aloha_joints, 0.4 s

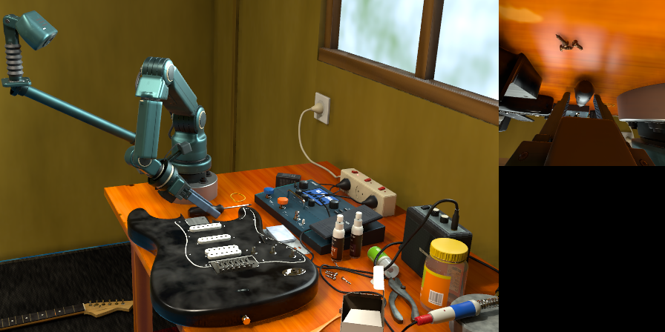R joints 41 43 121 41 61 14, 146 6 736, 0 76 -65, -100 0 0, 45. Camera 1474 -485 1359, -86 38 -34, 40 92 3
[0.721, 0.750, 2.114, 0.707, 1.056, 0.237, 0.57]

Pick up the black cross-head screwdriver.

[0.721, 0.750, 2.116, 0.707, 1.054, 0.236, 0.00]
